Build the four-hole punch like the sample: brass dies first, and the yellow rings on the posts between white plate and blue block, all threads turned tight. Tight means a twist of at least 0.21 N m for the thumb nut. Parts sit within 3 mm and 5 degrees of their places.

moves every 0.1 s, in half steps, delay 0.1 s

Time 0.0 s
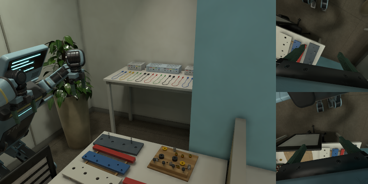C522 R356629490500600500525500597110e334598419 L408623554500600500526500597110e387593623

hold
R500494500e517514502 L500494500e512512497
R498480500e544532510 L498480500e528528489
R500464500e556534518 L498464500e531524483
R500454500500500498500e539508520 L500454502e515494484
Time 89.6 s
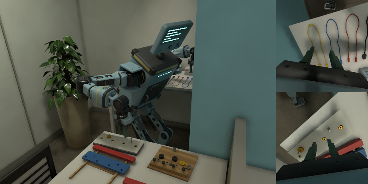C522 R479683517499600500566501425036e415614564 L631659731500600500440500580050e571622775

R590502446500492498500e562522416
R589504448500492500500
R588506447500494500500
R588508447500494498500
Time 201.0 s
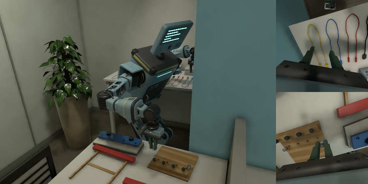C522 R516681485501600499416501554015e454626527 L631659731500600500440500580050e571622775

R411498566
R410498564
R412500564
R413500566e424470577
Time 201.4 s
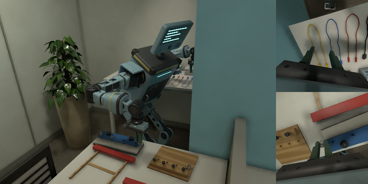C522 R497681499501600500416501554015e433620540 L631659731500600500440500580050e571622775

R413500566e433472581
R416504561e443474581
R438514543e459482563
R465522525
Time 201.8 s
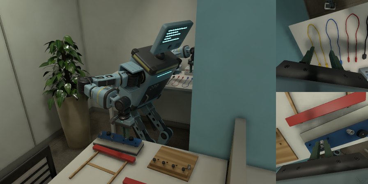C522 R478681513501600500416501555015e418613558 L631659731500600500440500580050e571622775

R484516512500500502500
hold
R500500500
hold
hold
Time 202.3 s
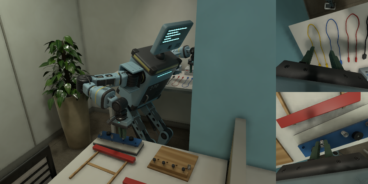C522 R475684515500600500416500554015e415612562 L631659731500600500440500580050e571622775

R500504500
R502510500
R502512500
R500510500
R500510500
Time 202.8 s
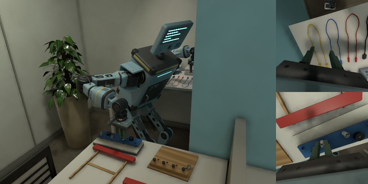C522 R475686515500600500416500554015e416612562 L631659731500600500440500580050e571622775

R500510500
R500498500
hold
hold
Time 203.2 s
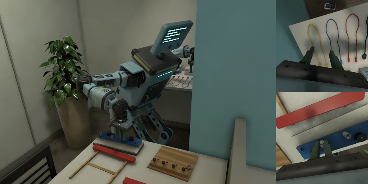C522 R475687515500600500416500554015e416612562 L631659731500600500440500580050e571622775

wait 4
R502500501
hold
R498502499
R495502497
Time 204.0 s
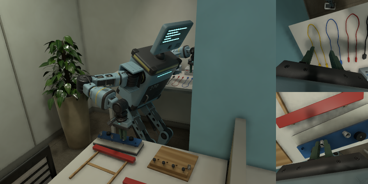C522 R476686516500600500416500554015e416612562 L631659731500600500440500580050e571622775

R499502496
R501500498
R500502502
R499502504
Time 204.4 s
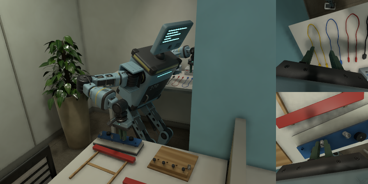C522 R475687515500600500416500554015e416612561 L631659731500600500440500580050e571622775

R499506502
R500506498
hold
hold
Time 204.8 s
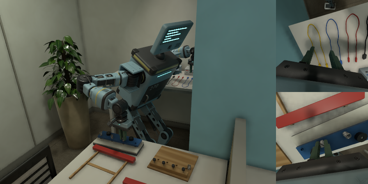C522 R475687516500600500416500554015e416612561 L631659731500600500440500580050e571622775

R500502500500500500510
hold
hold
hold
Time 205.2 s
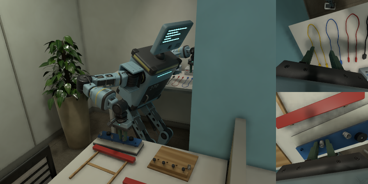C522 R475688516500600500416500554025e416612561 L631659731500600500440500580050e571622775

R502498500
R500482500
R501460498
R523452486
R552458469
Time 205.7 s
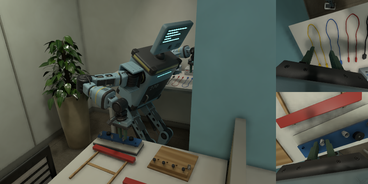C522 R475683515500600500416500555025e416611562 L631659731500600500440500580050e571622775

R573466454
R587472449
R591474448
R590474446
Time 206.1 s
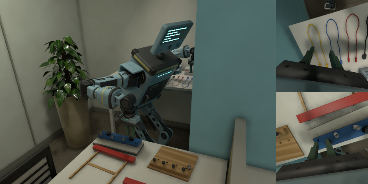C522 R490675506500600500416500554025e425615548 L631659731500600500440500580050e571622775

R590472446
R592472446
R592474446e593514441
R590474446e597502449
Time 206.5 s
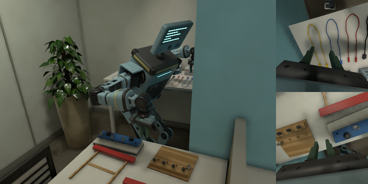C522 R510669494500600500416500555025e443622532 L631659731500600500440500580050e571622775

R590472446
R590474446
R590474446
R589474448
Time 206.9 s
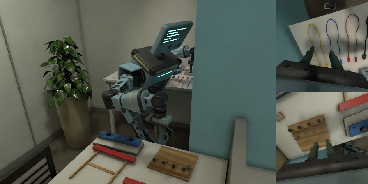C522 R530663482500600500416500555025e465623522 L631659731500600500440500580050e571622775

R570480459
R548488470
R523494482
R507498494
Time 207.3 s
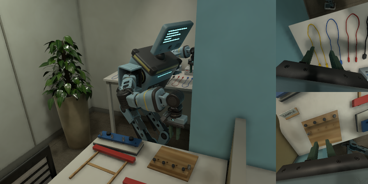C522 R546659473500600500416500554025e486620519 L632659731500600500440500580050e571622775

hold
hold
hold
B502496504
B505489512
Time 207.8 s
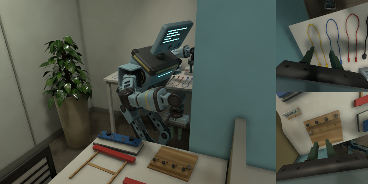C522 R547658473500600500416500554025e487620519 L631659731500600500440500580050e571622775

B508481521
B510475526
B511473528
B510476525
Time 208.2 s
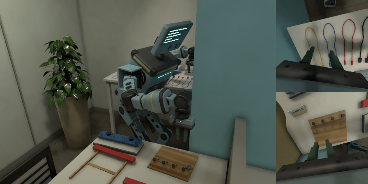C522 R554658467500600500413500550025e492620510 L624659730500600500436500577050e562622770

B507483519
B503492510
R501496504500500500500
hold
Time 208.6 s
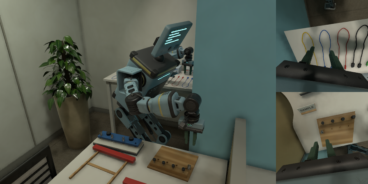C522 R562659461500600500410500545025e498620501 L617658727500600501432500573050e552622764

hold
hold
R500502498
hold
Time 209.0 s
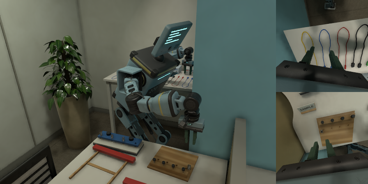C522 R562658462500600500411500545025e497620501 L617659728500600500432500573050e552622765

hold
R500512500500516500500
R500528500500536500500
R500548498500560500500
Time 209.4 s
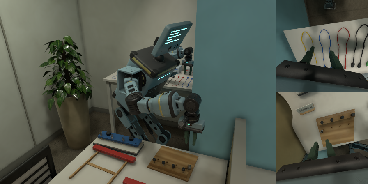C522 R562660462500600500415500552025e497621501 L617659728500600500432500573050e552622765

R501564498500582500500
R501572498500594500500
R502574500500594500500
R500574500500584500500
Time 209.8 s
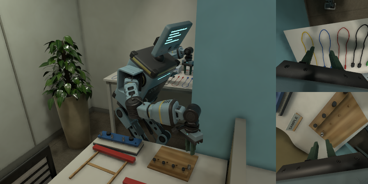C522 R562674461500600500461500592025e497627501 L617659728500600500432500573050e552622765

R500572500500570500500
R500560498500542500500
R500544500
R500522500
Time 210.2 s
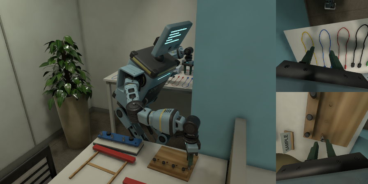C522 R562689461500600500503500600025e497633502 L617659728500600500432500573050e552622765

hold
hold
hold
R502512501
R503524503
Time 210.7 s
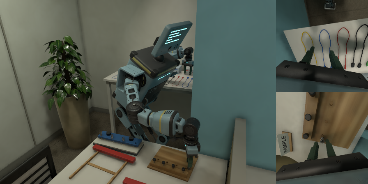C522 R563691461500600500502500600025e497634502 L617659728500600500432500573050e552622765

R501528504
R500526500
hold
R500504500
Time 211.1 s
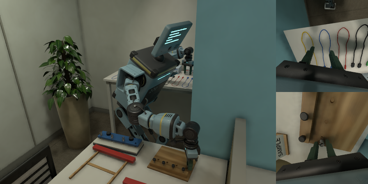C522 R563696462500600500502500600025e497637503 L617659728500600500432500573050e552622764

hold
R500500500500502500482
R500500500
hold
hold
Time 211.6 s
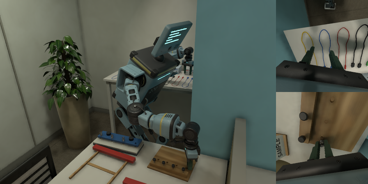C522 R563697462500600500503500600015e497637503 L617659728500600500432500573050e552622764

hold
hold
R500480500
R495460503500498500500
R470464521500496500500
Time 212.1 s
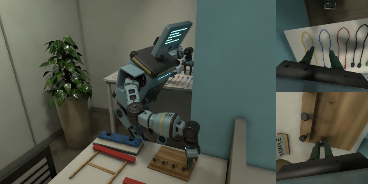C522 R563695462500600500503500600015e497636502 L617659728500600500432500573050e552622765

R442482540500494500500
R419490550500492500500
R412488555502490500500e393476507
R411486560502490500500
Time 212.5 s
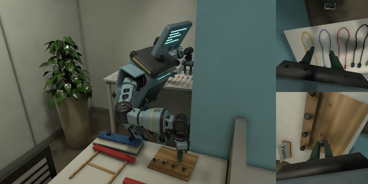C522 R549689471500600499498501600015e481634502 L617659728500600500432500573050e552622765

R412486562502490501500
R411488560502490501500
R411488558500490500500
R411486558500490500500
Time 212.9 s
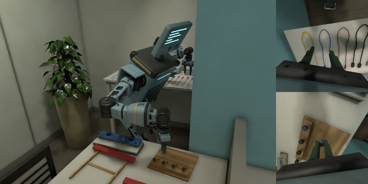C522 R530686484500600499490501599015e459628507 L617659728500600500432500573050e552622764

R411486560502492500500
R411488560502492501500
R411488560502490501500
R413488557500490500500
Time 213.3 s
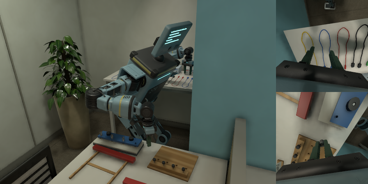C522 R510683497500600499483501599015e439619517 L617659728500600500432500573050e552622764

R416492554500490500500e429456576
R440504541
R466514522502496500500
R484514510
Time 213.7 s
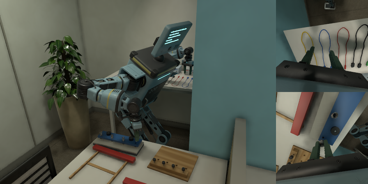C522 R495682507500600499478501597015e425609532 L617659728500600500432500573050e552622764

hold
hold
hold
R500502498
R499506496
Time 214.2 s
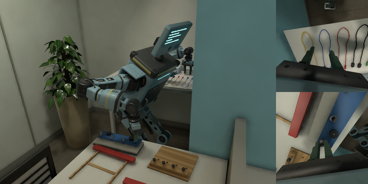C522 R494684508500600500477500597015e424608534 L617659728500600500432500573050e552622764

R500510498
R500510500
R500510500
R500510500
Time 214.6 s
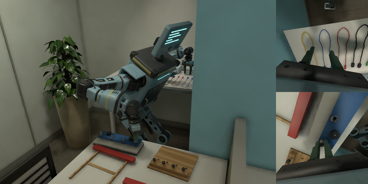C522 R494686507500600500477500597015e424608534 L617659728500600500432500573050e552622764

R500508500
R500500500
hold
hold
hold
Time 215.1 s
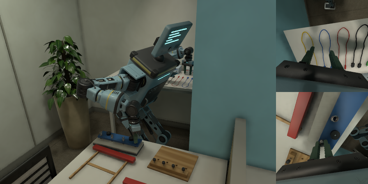C522 R494686507500600500477500597015e424608533 L617659728500600500432500573050e552622764

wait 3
R502500501
R502502501
R496502501
R493502497
R497500497
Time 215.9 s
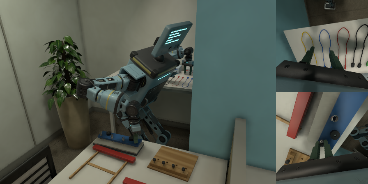C522 R494686508501600500476500597015e424608533 L617659728500600500432500573050e552622764

R499502496
R498502500
R497502505
R497506503
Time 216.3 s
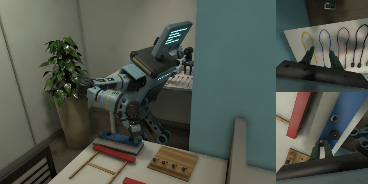C522 R494687508501600500477500597015e424608533 L617659728500600500432500573050e552622764

R498508499
R498506499
hold
hold
R500500500500500500500
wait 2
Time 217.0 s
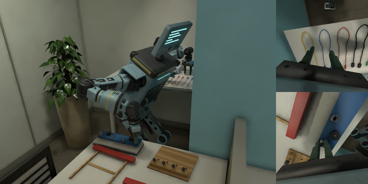C522 R494687508501600500477500597015e424608533 L617659728500600500432500573050e552622764

hold
R500500500500500500510
hold
hold
hold
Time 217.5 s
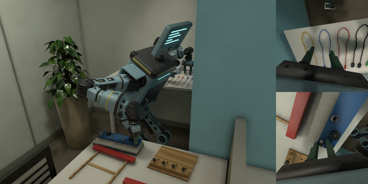C522 R494687508501600500477500597025e424608533 L617659728500600500432500573050e552622764

R500496500
R498478499
R501462496500500502500
R523466476
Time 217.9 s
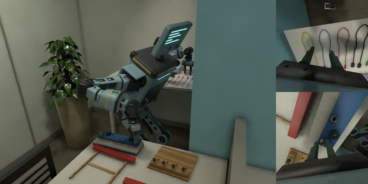C522 R494684507500600500477500597025e424608534 L617659728500600500432500573050e552622764

R548480452
R563494434
R568504429
R571506428
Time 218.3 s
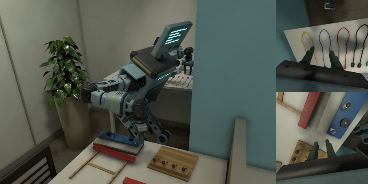C522 R504680496500600501477499597025e431613525 L617659728500600500432500573050e552622764

R571506426
R571506426
R571506426
R571506426e585530460
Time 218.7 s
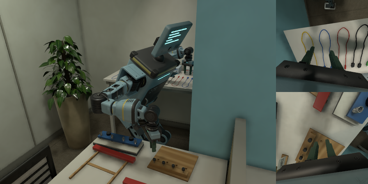C522 R520682480500600501477499597025e447623512 L617659728500600500432500573050e552622764

R571508426e588524465
R571506426e594524470
R566508431
R549510447
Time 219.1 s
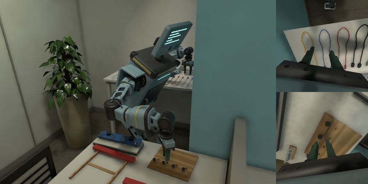C522 R536684464499600501477499597025e467630504 L617659728500600500432500573050e552622764

R531512466
R512508483
hold
hold
